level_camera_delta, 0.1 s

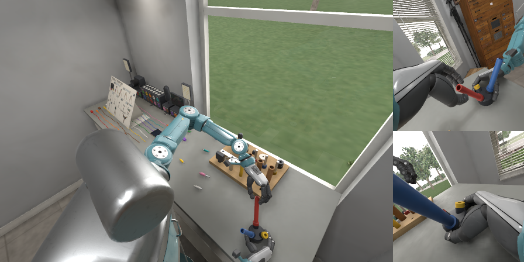R 201 846 306, 5 36 93, 100 0 -5, 61, tips 15 8 124, 24 83 125, 7 84 125. L 205 717 394, -3 89 -46, -66 33 67, 28, tips 15 -25 124, 24 -68 125, 7 -68 125. Base. Camera 863, -4 65 76, 100 6 0

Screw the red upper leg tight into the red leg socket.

R500500500500500500485t502525497i499489499m499488497 L499499499500476512499t500500500i500500500m500500500 B500500500
